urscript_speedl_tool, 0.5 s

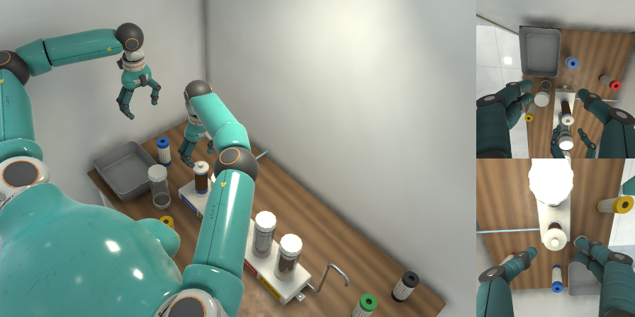R -80 908 845, -1 100 0, -75 -1 -66, 59, tips 0 -38 145, 12 38 146, -12 38 146. L -259 815 953, 0 100 0, 74 0 67, 70, tips 0 44 145, 12 -43 147, -12 -43 147. Base. Camera 1128, 3 73 68, 100 -4 0

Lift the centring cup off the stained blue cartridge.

speedl(in_tool([0.003, -0.008, 0.083, 0.01, 0.00, 0.00]), a=5) # right
rq_move(131) # right
set_thumb([0.000, 0.001, -0.001]) # right
set_index([0.000, -0.001, -0.001]) # right
set_middle([0.000, -0.001, -0.001]) # right
speedl(in_tool([0.000, 0.000, 0.000, 0.00, 0.00, 0.00]), a=5) # left
rq_move(113) # left
set_thumb([0.000, 0.000, 0.000]) # left
set_index([0.000, 0.000, 0.000]) # left
set_middle([0.000, 0.000, 0.000]) # left
set_base([0.000, 0.000, 0.000])
